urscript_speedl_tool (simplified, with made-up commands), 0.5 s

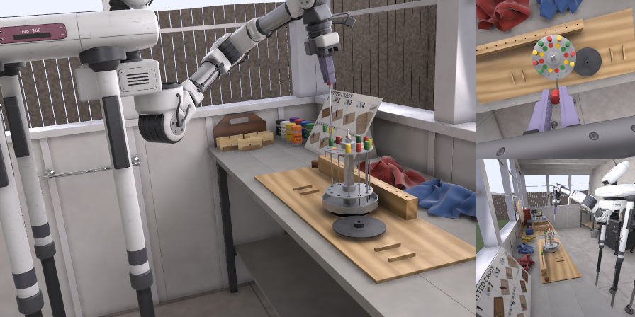R 241 129 1243, 18 98 5, 28 0 -96, 13. Base. Camera 1376, -2 26 97, 100 8 0

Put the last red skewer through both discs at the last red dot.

speedl(in_tool([-0.024, 0.000, 0.091, -0.01, 0.00, 0.00]), a=5)
rq_move(237)
set_base([0.000, 0.000, 0.000])
